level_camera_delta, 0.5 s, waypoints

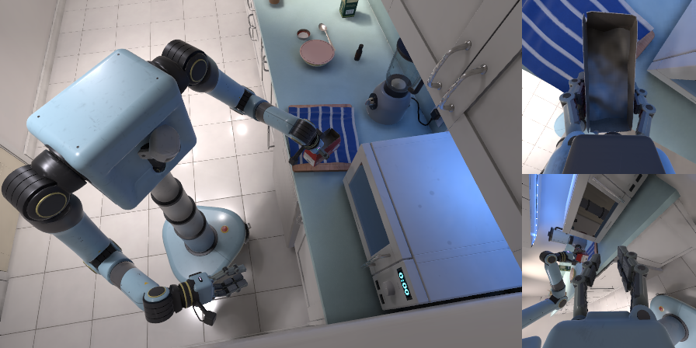R -68 903 141, 86 36 36, -8 79 -60, 30. L 208 1021 615, 38 89 23, 62 -6 -78, 65. Camera 1147, -1 89 45, 100 2 0

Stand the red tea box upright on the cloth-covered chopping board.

R500500500 L522538612501503501498
